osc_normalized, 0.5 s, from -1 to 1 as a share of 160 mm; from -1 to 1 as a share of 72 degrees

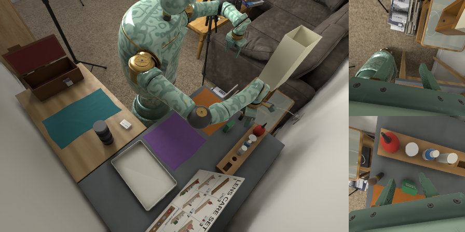R 603 -146 143, 18 -8 -98, 6 -99 9, 55. L 422 281 178, 5 9 -99, 89 -45 0, 60. Base. Camera 394 -741 935, -15 51 -85, 93 37 6

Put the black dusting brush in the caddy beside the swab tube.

[-0.135, 0.609, -0.104, 0.037, -0.137, -0.329, 0.01, 0.000, 0.000, 0.000, 0.000, 0.000, 0.000, -0.09, 0.000, 0.000, 0.000]
